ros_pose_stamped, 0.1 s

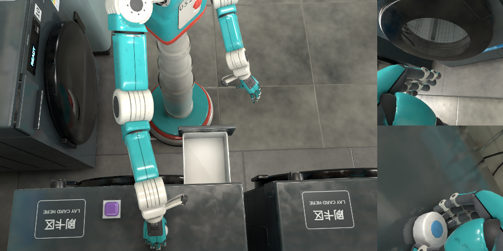R 409 -458 972, 3 -2 -100, 72 -69 3, 35, tips 10 9 82, 14 54 83, 3 53 83, -8 53 80, -18 53 72. L 300 55 759, 0 0 -100, -100 0 0, 63, tips 10 8 81, 14 -69 82, 3 -70 83, -8 -70 80, -19 -69 68. Camera 423 -383 1775, -18 20 -96, 73 68 1
right_pose: {position: {x: 0.4089, y: -0.4576, z: 0.9716}, orientation: {x: 0.920, y: 0.391, z: 0.008, w: 0.015}}
right_gripper: {position: 0.0347}
right_thumb: {thumb_x: 0.0100, thumb_y: 0.0085, thumb_z: 0.0822}
right_index: {index_x: 0.0138, index_y: 0.0537, index_z: 0.0830}
right_middle: {middle_x: 0.0027, middle_y: 0.0526, middle_z: 0.0827}
right_ring: {ring_x: -0.0081, ring_y: 0.0526, ring_z: 0.0803}
right_little: {little_x: -0.0182, little_y: 0.0527, little_z: 0.0721}
left_pose: {position: {x: 0.2995, y: 0.0551, z: 0.7594}, orientation: {x: 0.707, y: -0.708, z: -0.002, w: 0.000}}
left_gripper: {position: 0.0634}
left_thumb: {thumb_x: 0.0099, thumb_y: 0.0076, thumb_z: 0.0813}
left_index: {index_x: 0.0139, index_y: -0.0694, index_z: 0.0821}
left_middle: {middle_x: 0.0027, middle_y: -0.0697, middle_z: 0.0827}
left_ring: {ring_x: -0.0083, ring_y: -0.0703, ring_z: 0.0802}
left_little: {little_x: -0.0186, little_y: -0.0686, little_z: 0.0676}

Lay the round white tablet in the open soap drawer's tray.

right_pose: {position: {x: 0.4097, y: -0.4580, z: 0.9712}, orientation: {x: 0.920, y: 0.391, z: 0.008, w: 0.015}}
right_gripper: {position: 0.0266}
right_thumb: {thumb_x: 0.0100, thumb_y: 0.0125, thumb_z: 0.0822}
right_index: {index_x: 0.0137, index_y: 0.0487, index_z: 0.0830}
right_middle: {middle_x: 0.0027, middle_y: 0.0476, middle_z: 0.0828}
right_ring: {ring_x: -0.0082, ring_y: 0.0476, ring_z: 0.0803}
right_little: {little_x: -0.0182, little_y: 0.0477, little_z: 0.0721}
left_pose: {position: {x: 0.2996, y: 0.0551, z: 0.7592}, orientation: {x: 0.707, y: -0.708, z: -0.001, w: 0.000}}
